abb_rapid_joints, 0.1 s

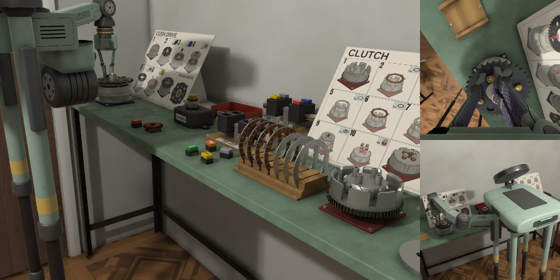R joints -99 105 80 78 77 103 -46, 530 488 110, 0 0 -100, 90 -43 0, 13. Torso joints 591. Base. Camera -90 -1032 356, 57 76 -31, 81 -59 1
MoveAbsJ [-98.7,105.0,79.7,78.1,77.3,102.7,-46.4], vmax, fine, tool0;
g_MoveTo 12.7;
Set_torso [591.0];
Set_base [0.0,0.0,0.0];

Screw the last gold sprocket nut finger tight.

MoveAbsJ [-98.5,105.0,80.0,77.9,77.0,102.6,-15.7], vmax, fine, tool0;
g_MoveTo 0.0;
Set_torso [592.0];
